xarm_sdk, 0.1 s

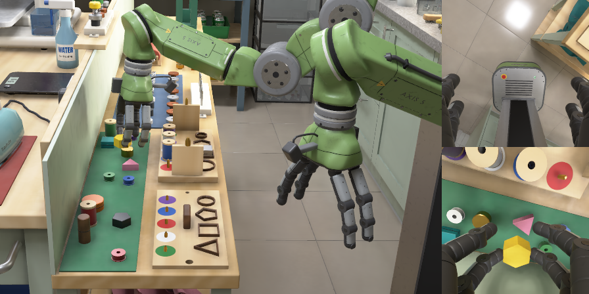R 395 -561 76, 11 -3 -99, 27 96 0, 41, tips 18 -29 147, 18 29 147, -18 24 148, -18 -22 148. L 386 38 162, 0 0 -100, 0 -100 0, 126, tips 18 74 147, 18 -74 147, -18 -74 147, -18 74 147. Base. Camera 1023 626 636, -55 -74 -40, -81 58 4
right.set_servo_cartesian([395.5, -561.1, 76.1, 179.9, 6.4, 164.5])
right.set_gripper_position(277)
right.move_thumb(18.4, -28.6, 146.5)
right.move_index(18.4, 28.5, 146.6)
right.move_middle(-18.4, 23.9, 147.6)
right.move_ring(-18.4, -21.7, 147.7)
left.set_servo_cartesian([386.5, 38.0, 162.3, -179.9, 0.1, 0.0])
left.set_gripper_position(850)
left.move_thumb(18.4, 74.0, 146.6)
left.move_index(18.4, -74.1, 146.5)
left.move_middle(-18.4, -74.1, 146.5)
left.move_ring(-18.4, 74.1, 146.5)
base.move(0.0, 0.0, 0.0)

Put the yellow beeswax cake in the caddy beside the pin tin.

right.set_servo_cartesian([363.3, -559.7, 86.6, 180.3, 6.1, 177.1])
right.set_gripper_position(279)
right.move_thumb(18.4, -28.7, 146.5)
right.move_index(18.4, 28.7, 146.6)
right.move_middle(-18.4, 7.3, 142.3)
right.move_ring(-18.4, -5.2, 142.0)
left.set_servo_cartesian([386.8, 37.8, 162.2, -180.0, 0.1, 0.0])
base.move(0.1, 0.0, 0.0)
